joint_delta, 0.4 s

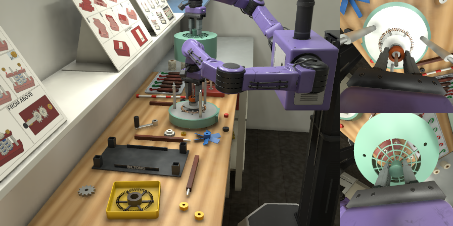R joints 149 58 54 91 68 134 -74, 471 -357 319, 0 0 -100, 79 -62 0, 35. L joints 93 17 92 90 56 114 88, 480 -7 111, 0 0 -100, 79 -61 0, 41. Torso joints 729. Base. Camera 467 1473 704, 7 -91 -41, -100 -6 -3

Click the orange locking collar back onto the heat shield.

R501499500499500501499490 L492501497501496492504490 B500500500
